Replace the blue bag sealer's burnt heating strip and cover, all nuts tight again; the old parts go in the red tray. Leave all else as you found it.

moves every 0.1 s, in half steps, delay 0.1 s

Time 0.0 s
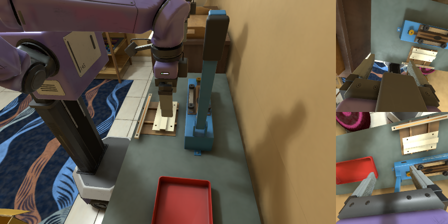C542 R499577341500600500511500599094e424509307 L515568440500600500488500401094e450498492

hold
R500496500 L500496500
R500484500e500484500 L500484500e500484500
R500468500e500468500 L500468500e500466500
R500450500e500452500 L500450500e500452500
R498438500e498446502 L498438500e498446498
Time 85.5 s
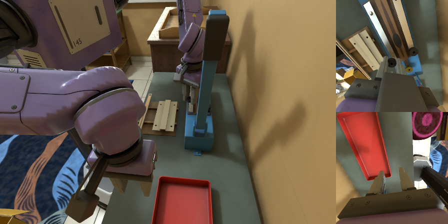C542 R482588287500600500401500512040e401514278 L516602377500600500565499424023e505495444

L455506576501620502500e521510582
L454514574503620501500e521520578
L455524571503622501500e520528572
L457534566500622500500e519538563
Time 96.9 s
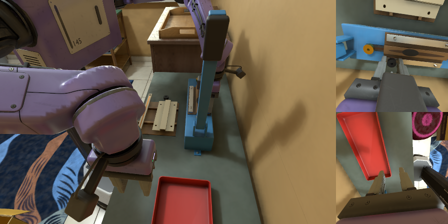C542 R482588287500600500401500512040e401514278 L534609371500600500537500593032e515527448

L500500500499632498500e504526511
L500500500500632500500
L500500500500616500487
L500500500500542500500e500514504
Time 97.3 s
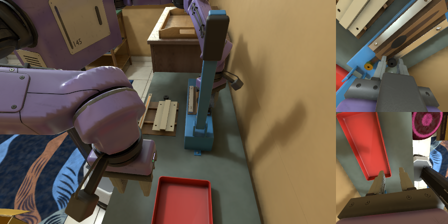C542 R482588287500600500401500512040e401514278 L534609371500600500593500538030e515531449

L500500500500458500500
L500500500500396500500
L500500500500372500494e498472492
L500500500500368500500
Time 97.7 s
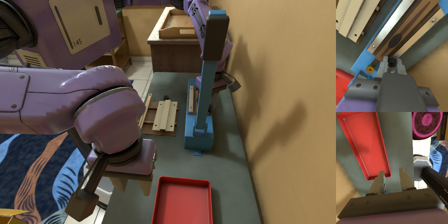C542 R482588287500600500401500512040e401514278 L534609371500600500582500558024e515529448

L500500500500368500500e497472490
L500500500500368500500
L500500500500368500500e496474489
L500500500500368500500
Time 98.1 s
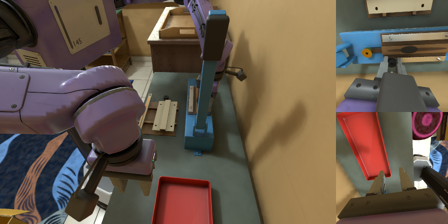C542 R482588287500600500401500512040e401514278 L534609371500600500515500599024e515523446

L500500500500366500500e493470488
L500500500500366500500
L500500500500368500500e492472486
L500500500500368500500
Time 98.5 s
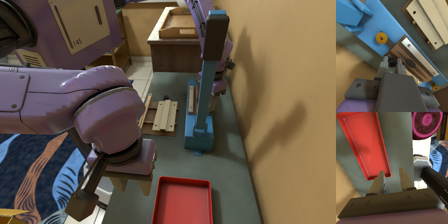C542 R482588287500600500401500512040e401514278 L534609371500600500438500579024e513518444

L500500500500368500500
L500500500500368500500e486466480
L500500500500368500500
L500500500500368500500e485470477
